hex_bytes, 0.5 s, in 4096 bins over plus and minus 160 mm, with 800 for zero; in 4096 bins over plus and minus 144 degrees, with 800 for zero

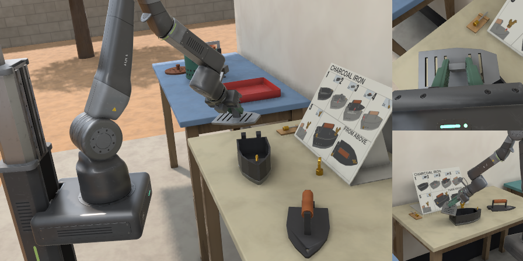R 87 508 1479, 44 66 61, 85 -8 -53, 28. Camera 1469, -4 36 93, 99 10 0

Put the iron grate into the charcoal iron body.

68FB996426CB7D594BFF8
